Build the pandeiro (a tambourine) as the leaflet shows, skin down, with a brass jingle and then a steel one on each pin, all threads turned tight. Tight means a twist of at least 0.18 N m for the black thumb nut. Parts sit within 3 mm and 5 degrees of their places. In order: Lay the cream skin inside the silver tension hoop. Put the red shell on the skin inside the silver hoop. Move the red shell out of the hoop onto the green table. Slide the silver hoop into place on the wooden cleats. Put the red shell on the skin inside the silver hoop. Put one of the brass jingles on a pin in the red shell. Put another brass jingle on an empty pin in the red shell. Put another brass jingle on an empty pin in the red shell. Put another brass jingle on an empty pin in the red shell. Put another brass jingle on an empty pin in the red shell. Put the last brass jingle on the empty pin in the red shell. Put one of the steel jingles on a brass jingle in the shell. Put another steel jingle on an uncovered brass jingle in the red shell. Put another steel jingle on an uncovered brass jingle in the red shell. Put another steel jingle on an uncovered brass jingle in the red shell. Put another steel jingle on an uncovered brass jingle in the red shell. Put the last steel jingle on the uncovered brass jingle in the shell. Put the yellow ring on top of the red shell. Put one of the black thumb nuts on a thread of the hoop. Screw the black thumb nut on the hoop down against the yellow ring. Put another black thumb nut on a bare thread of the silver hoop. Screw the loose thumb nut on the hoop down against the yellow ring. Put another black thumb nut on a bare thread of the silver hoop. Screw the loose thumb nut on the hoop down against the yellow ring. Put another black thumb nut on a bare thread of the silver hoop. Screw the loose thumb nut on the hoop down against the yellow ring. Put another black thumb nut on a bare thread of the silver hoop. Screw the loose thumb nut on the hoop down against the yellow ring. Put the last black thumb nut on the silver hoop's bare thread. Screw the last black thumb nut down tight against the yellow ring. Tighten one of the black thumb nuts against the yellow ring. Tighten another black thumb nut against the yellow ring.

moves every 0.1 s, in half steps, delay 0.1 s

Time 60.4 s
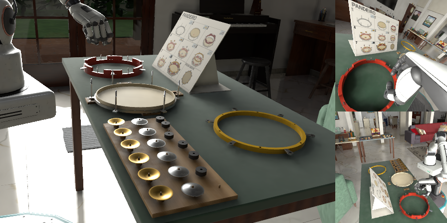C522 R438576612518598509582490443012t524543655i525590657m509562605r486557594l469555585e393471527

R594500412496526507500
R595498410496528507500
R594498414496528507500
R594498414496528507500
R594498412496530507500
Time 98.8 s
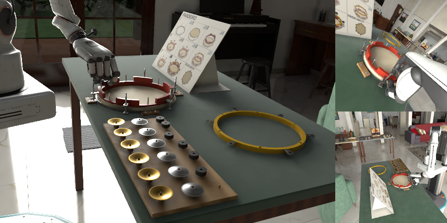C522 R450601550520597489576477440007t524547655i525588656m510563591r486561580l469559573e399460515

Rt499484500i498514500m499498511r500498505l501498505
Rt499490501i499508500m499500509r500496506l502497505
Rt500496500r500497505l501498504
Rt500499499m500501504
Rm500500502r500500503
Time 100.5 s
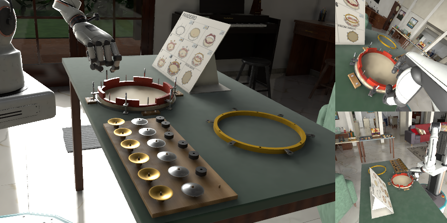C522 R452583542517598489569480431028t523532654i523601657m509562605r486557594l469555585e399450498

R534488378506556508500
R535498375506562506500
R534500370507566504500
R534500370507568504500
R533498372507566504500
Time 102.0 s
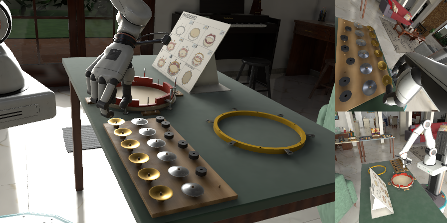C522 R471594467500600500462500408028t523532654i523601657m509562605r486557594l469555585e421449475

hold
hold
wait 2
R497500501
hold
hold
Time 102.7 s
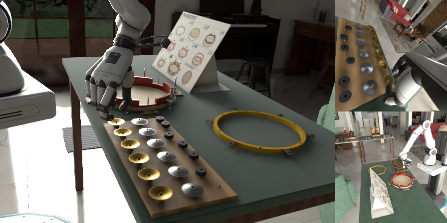C522 R471595467500600500462500408028t523532654i523601657m509562605r486557594l469555585e421449475

R500506500
R500514500
R500518500
R498518499
R498514499
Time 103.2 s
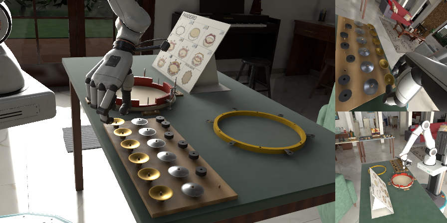C522 R471598468500600500462500408028t523532654i523601657m509562605r486557594l469555585e424450477

R498508499
R501502498
hold
hold
hold
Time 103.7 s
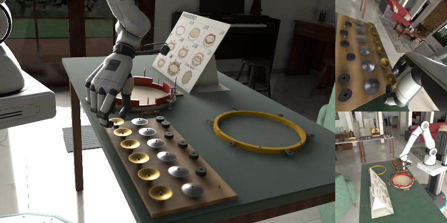C522 R471600467500600500462500408028t523532654i523601657m509562605r486557594l469555585e425450477

Rt501508500i501495500
R498500499
Ri501495500
Rt499500500i500498499r500500499
Rt499501499i500496498m500500497r500500497l501500497
Rt500502499m500499495r500500496l501501496
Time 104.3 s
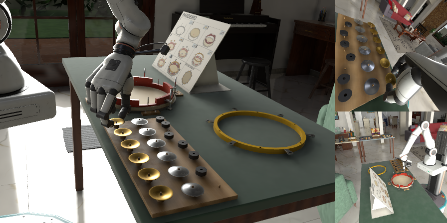C522 R471600467500600500462500408022t524536655i524597656m509562605r486557593l470555584e424450477

Rr500500496
Rm500500495r500500496l501501496
Ri500498500m500500495r500500496
Rr499500496l500501497
Rm500501497r499501497l500501497
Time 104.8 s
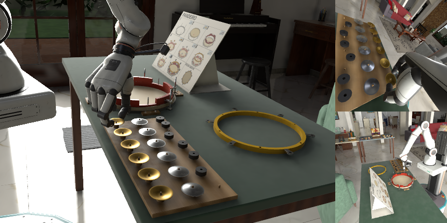C522 R471600467500600500462500408021t524536654i524597656m509561597r486557587l470557578e424450477

R500498500
R500496500m500501498r500502498
R500486500
R498468499
R502448507500498500500
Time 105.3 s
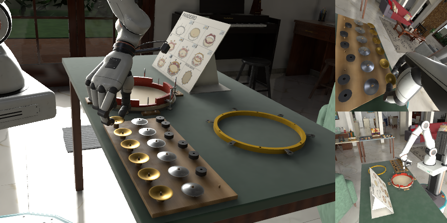C522 R471596467500600500462500408022t524537654i524597656m509562594r486559584l470558576e422449476

R507430517500492500500
R519430539499478502500
R537444570499460502500
R547466590498450499500
R550486595498444499500
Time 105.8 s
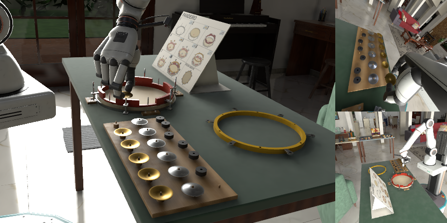C522 R478580482500600499488499401022t524537654i524597656m509562594r486559584l470558576e413446476

R548502595500446500500
R547510592502450501500
R540520580503460499500
R531534562503474499500
R520542538503486499500
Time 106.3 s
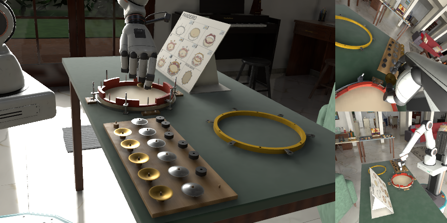C522 R490585504499600498528498404022t524537654i524597656m509562594r486559584l470558576e419450486

R509540518
R503528505
R500512500
hold
hold
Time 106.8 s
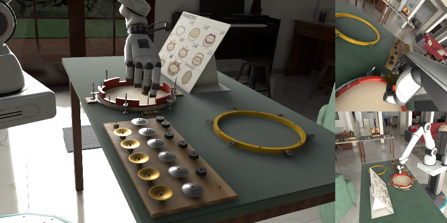C522 R491591507500600499530499405022t524537654i524597656m509562594r486559584l470558576e422453490

hold
R501500498
R501504498
R499506497
R499508497
R499510497
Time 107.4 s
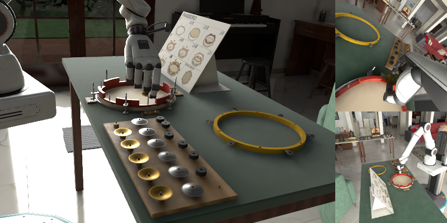C522 R491592506500600499530499405022t524537654i524597656m509562594r486559584l470558576e423453490

R501510498
R499510497
R498508499
R498508499
R500510500
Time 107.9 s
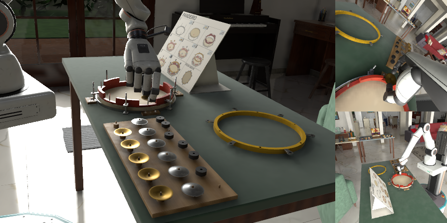C522 R491595506500600499530499405022t524537654i524597656m509562594r486559584l470558576e424454491

R501510498
R501510498
R499508497
R498508499
R498506499
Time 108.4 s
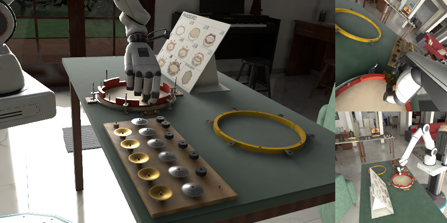C522 R491598506500600499530499405022t524537654i524597656m509562594r486559584l470558576e426456493

hold
R499500497
hold
hold
hold
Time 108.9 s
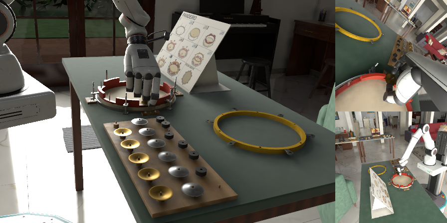C522 R491599506500600499530499405022t524537654i524597656m509562594r486559584l470558576e426456493

Rt500500499i500499500
Rt500499500i500501500
Rt500498500i500502500
R500498500t500497501i500503500
Rt500496500i500503500m500500502r500500502l500499501
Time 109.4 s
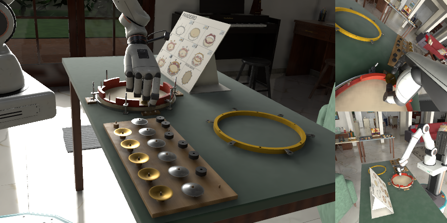C522 R491599506500600499530499405024t524535654i524599656m509562594r486559584l470558576e426456493

Rm500499506r500498504l500499502
R499498497m500500508r500498507l500499502
Rm500500508r500499507l500499502
Rl500500502
Rm500500503r500500503l500500502
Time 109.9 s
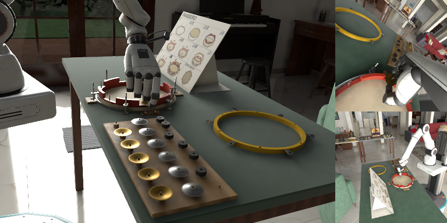C522 R491599506500600499530499405028t524532654i524601656m509562604r486557592l469556579e426456493

Rl501500502
R499488497m500500501l501500502
R499470497l501500502
R498448493500502500500l500500503
R495430482500506500500
